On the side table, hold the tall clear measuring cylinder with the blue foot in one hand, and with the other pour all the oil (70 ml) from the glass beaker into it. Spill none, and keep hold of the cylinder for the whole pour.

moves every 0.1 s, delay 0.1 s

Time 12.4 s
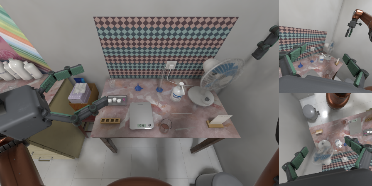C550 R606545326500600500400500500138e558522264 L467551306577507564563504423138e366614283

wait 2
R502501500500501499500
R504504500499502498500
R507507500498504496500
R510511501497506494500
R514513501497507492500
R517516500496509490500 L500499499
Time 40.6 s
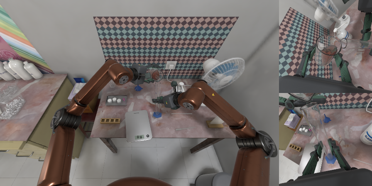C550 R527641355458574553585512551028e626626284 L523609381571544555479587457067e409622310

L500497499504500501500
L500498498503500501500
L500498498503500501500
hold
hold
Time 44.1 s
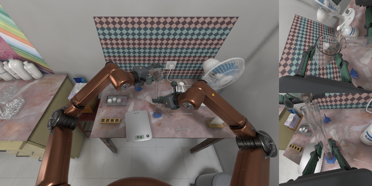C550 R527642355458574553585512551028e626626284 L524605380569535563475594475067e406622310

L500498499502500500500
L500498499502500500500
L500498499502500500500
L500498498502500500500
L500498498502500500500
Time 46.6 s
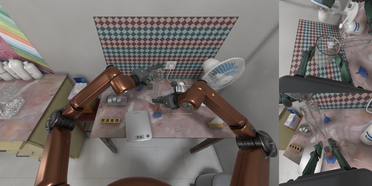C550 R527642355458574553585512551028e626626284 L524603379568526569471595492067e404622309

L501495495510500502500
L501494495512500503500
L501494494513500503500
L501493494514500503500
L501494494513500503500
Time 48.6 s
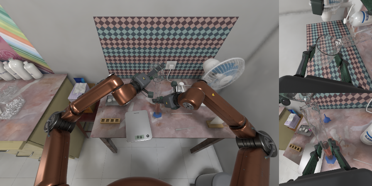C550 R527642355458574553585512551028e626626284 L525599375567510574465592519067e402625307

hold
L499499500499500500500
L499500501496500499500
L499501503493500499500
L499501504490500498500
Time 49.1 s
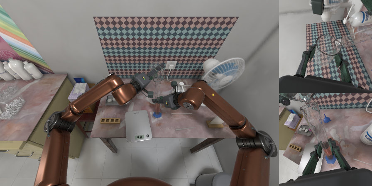C550 R527642355458574553585512551028e626626284 L525600376567511574465592518067e402625307

L499501505486500497500
L498501505483500496500
L498502506481500496500
L498502506479500495500
L499504506478500495500
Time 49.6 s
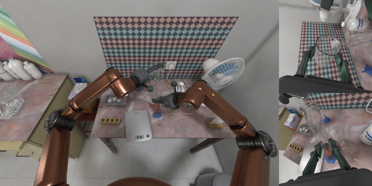C550 R527642355458574553585512551028e626626284 L524600378567521571469595501067e403622309

L499507505478500495500
L499509504478500495500
L499510503478500495500
L499510503478500495500
L499510503478500495500
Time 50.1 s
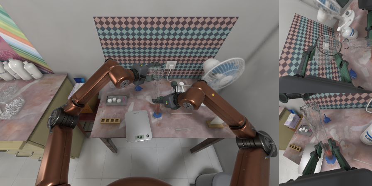C550 R527642355458574553585512551028e626626284 L524603380569538561475593471067e407620310

L498511504477500495500
L498511506477500495500
L498511509478500495500
L497511511478499495500
L497509512480499495500
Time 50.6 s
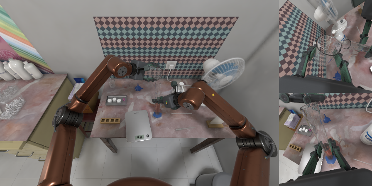C550 R527642355458574553585512551028e626626284 L523608382573551546481579442067e413619312

L495508512482499496500
R501499500 L489511513487500497500
R502499502 L481515513491500498500
R507499508 L478520505492500498500
R513499515 L480524494490499497500
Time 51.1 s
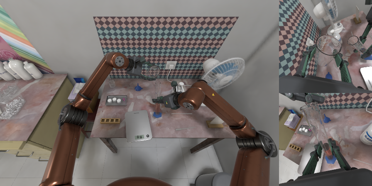C550 R527642356458574553585512551028e626626284 L520613388576557532486562423067e417620313

R520498524502502499500 L488525479488499497500
R524498531503504499500 L496526466485499496500e486528491
R526498540505507499500 L504527454483498494500
R526499548507510498500 L510528447481496493500
R524499553510513498500 L515528443481494493500
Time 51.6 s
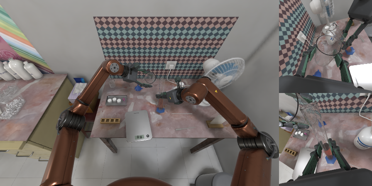C550 R535641366460573556587510548028e627626284 L515624380578558523491547412067e411629310

R520499555512515498500 L518527440481493493500
R516499555513517499500 L520528440481492493500
R512501555514518499500 L522528441481491493500
R508502554514519500500 L523530443482491493500
R504504551513519500500 L525531444484490494500e497532485
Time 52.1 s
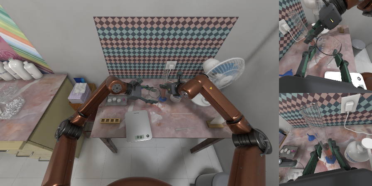C550 R543642389475564573595502530028e623628288 L523636356582555517505523403067e405643304

R501507547512517501500 L526534446486489495500
R498510542511515501500 L527536449488488496500
R497514535508511501500 L527540453492488497500
R497516527506507500500 L527542457495488498500
R497517518503504500500 L524543465498489499500
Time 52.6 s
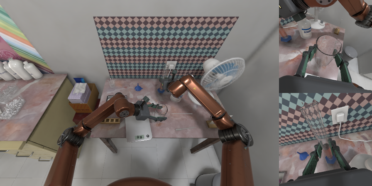C550 R544646408494551586600500507028e612633295 L533651334583553521523503403067e405656297

R497516510 L520543473499490499500
R498511504 L514539483499493500500
R499506501 L510534490
L506525495500498500500
L503518497
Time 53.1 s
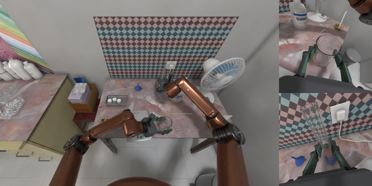C550 R544652413497549587600500504028e608636296 L541668323580552530535500406067e409667291

L501510499
L500505499500500500500
L499501500
hold
hold
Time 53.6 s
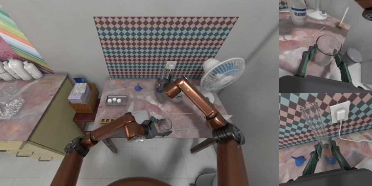C550 R544652413497549587600500504028e608637296 L542673323580552531536500407067e409670289

hold
R499500499500500500524 L500501500500500500524
hold
hold
R500499500
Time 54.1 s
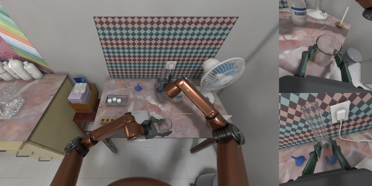C550 R543652413497549587600500504033e608637296 L542673323580552530536500407069e409670289

hold
hold
R500497495500500500513 L496496498500500500513
R501492487 L488491495
R502484475 L477484491
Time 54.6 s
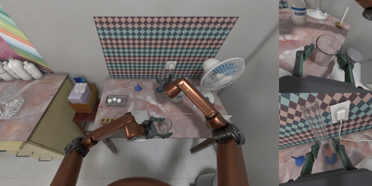C550 R543652413497549587600500504053e608637296 L542673323580552530536500407092e409670289

R502475463 L467476487
R502466455e523483488 L460469484
R502458452 L457463483
R501450457 L461462484
R501446465 L468464487
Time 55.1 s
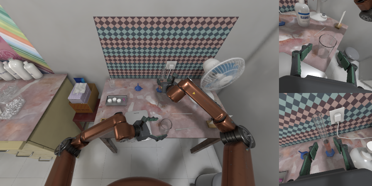C550 R544642399497548588600500504065e616632292 L529664318580552531536500407104e397665287

R501449475 L478470491
R501456485 L487477494
R500468492 L494485497
hold
L499497500
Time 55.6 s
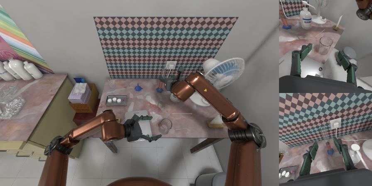C550 R545623389497549587600500504065e619623293 L520652314580552531536500407104e390659288

R500497499
hold
hold
L495500495
L490500490500500501487
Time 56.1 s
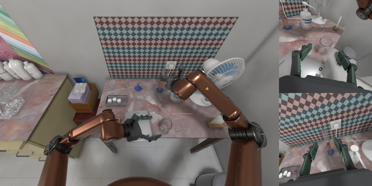C550 R545621388497549587600500504065e618622293 L519651314580552530536500407104e390658288

L482502482499501504500
L475505476497501508467
L469509471495501513500
L466512470494501517460
L466515471493502520468
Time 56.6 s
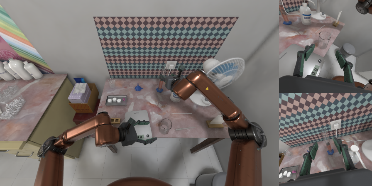C550 R545621388497549587600500504065e618622293 L512653307576559528535500406083e385655286

L467517472493502521460
L469519474492502521466
L470520476492502521460
L471524478492502522500
L472528479493502521477
